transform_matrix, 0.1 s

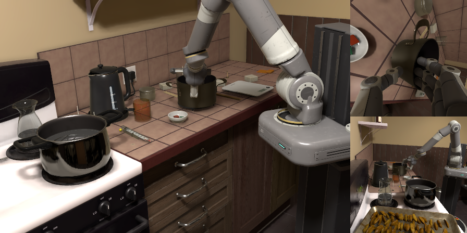R 221 -544 1038, -21 -68 -70, -31 -64 71, 27, tips 0 -26 175, 30 30 178, 0 25 178, -30 27 178. Base. Camera 776 1063 1575, -26 -89 -37, -96 29 -5
matrix: 0.928 -0.311 -0.206 0.221 -0.364 -0.637 -0.679 -0.544 0.080 0.706 -0.704 1.038; gripper: 0.027; thumb: 0.000 -0.026 0.175; index: 0.030 0.030 0.178; middle: 0.000 0.025 0.178; ring: -0.030 0.027 0.178
base: 0.000 0.000 0.000

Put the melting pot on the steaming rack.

matrix: 0.928 -0.311 -0.206 0.221 -0.365 -0.637 -0.679 -0.544 0.080 0.706 -0.704 1.038; thumb: 0.000 -0.026 0.176; index: 0.030 0.024 0.178; middle: 0.000 0.024 0.178; ring: -0.030 0.024 0.178
